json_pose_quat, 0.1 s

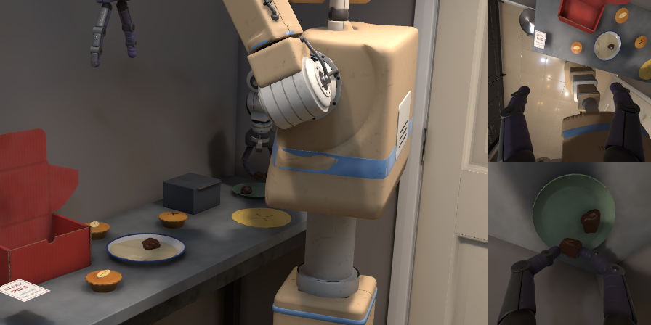R 346 -683 58, 5 -25 -97, 99 17 1, 28, tips 0 -22 146, 0 22 146. L 398 153 493, 1 0 -100, 0 -100 0, 126, tips 0 75 146, 0 -74 147. Base. Camera -261 1464 681, 28 -92 -26, -95 -30 3
{"right": {"position": [0.346, -0.683, 0.058], "rotation": [0.100, 0.641, 0.757, -0.079], "gripper": 0.028, "thumb": [0.000, -0.022, 0.146], "index": [0.000, 0.022, 0.146]}, "left": {"position": [0.398, 0.153, 0.493], "rotation": [0.001, 1.000, 0.000, 0.005], "gripper": 0.126, "thumb": [0.000, 0.075, 0.146], "index": [0.000, -0.074, 0.147]}, "base": [0.000, 0.000, 0.000]}

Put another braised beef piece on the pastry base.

{"right": {"position": [0.347, -0.678, 0.064], "rotation": [0.098, 0.641, 0.757, -0.080], "gripper": 0.014, "thumb": [0.000, -0.020, 0.145], "index": [0.000, 0.020, 0.146]}, "left": {"position": [0.399, 0.153, 0.493]}}
